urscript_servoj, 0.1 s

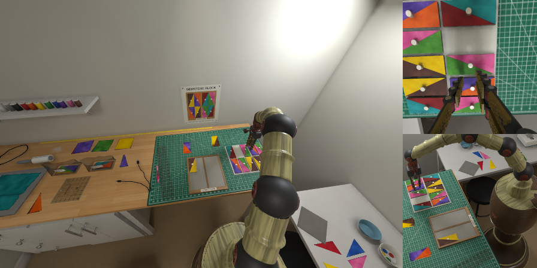R joints 36 37 24 63 0 56 63, 614 -417 66, -1 1 -100, 99 -16 -1, 27. Torso joints 266. Base. Camera 58 160 863, 69 -22 -69, -30 -95 0
servoj([0.6235, 0.6446, 0.4217, 1.1074, 0.0050, 0.9740, 1.1042])
rq_move(202)
set_torso([0.266])
set_base([0.000, 0.000, 0.0000])

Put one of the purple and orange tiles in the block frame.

servoj([0.6542, 0.7057, 0.3963, 1.0457, -0.0052, 0.9984, 1.0874])
set_base([0.000, 0.000, -0.0001])
